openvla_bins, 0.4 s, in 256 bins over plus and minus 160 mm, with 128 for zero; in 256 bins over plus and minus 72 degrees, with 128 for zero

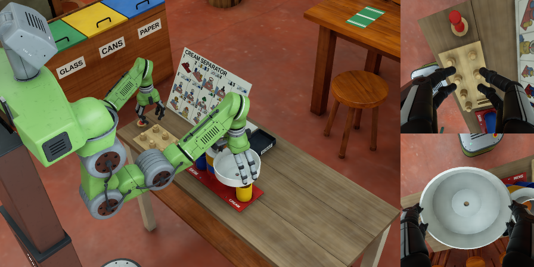R 123 103 1605, 7 73 67, -45 -58 68, 126, tips 18 -85 140, 18 81 142, -18 81 142, -18 -85 140. L -210 -71 2043, 7 74 67, 91 -32 25, 42, tips 18 29 147, 18 -29 147, -18 -29 146, -18 29 147. Base. Camera 2174, -7 -73 -68

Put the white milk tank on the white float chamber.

116 63 165 128 128 128 255 128 128 128 128 128 128 128 128 128 128 128 128 128 128 128 128 128 128 85 128 128 128 128 128 128 128 128 128 128 128 128 128 128 128
